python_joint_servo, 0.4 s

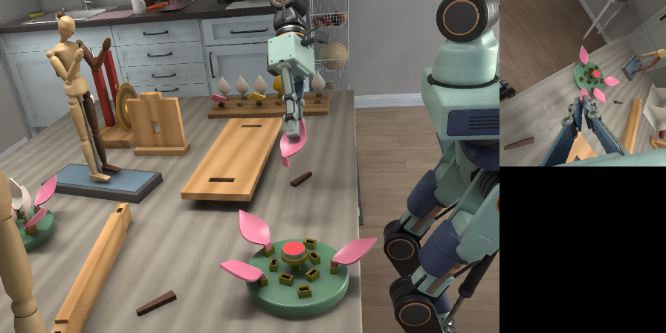R joints 31 27 48 125 -143 -35 3, 390 253 200, -5 65 -76, 36 72 59, 5. Torso joints 375. Base. Camera 297 1102 564, 20 -87 -46, -98 -17 -10
arm.servo_j([0.534, 0.467, 0.838, 2.186, -2.495, -0.617, 0.048])
arm.gripper.move(0.005)
torso.move(0.375)
base.move(0.000, 0.000, 0.000)

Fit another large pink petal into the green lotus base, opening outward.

arm.servo_j([0.373, 0.694, 0.877, 2.144, -2.465, -0.506, -0.139])
arm.gripper.move(0.000)
